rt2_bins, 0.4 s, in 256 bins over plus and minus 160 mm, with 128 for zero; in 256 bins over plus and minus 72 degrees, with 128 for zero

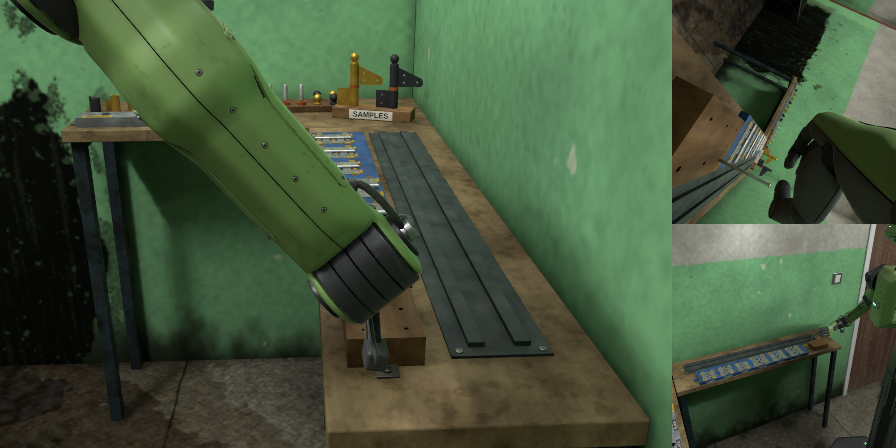R 260 -531 119, 94 -28 -21, 28 96 -3, 8, tips 17 31 107, 18 64 108, 7 43 74, -10 40 66. Base. Camera -405 -727 406, 87 32 -37, 35 -94 0

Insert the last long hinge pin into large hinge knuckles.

0 145 127 117 128 129 121 234 128 128 128 128 128 128 128 128 128 128 128 128 128 128 128
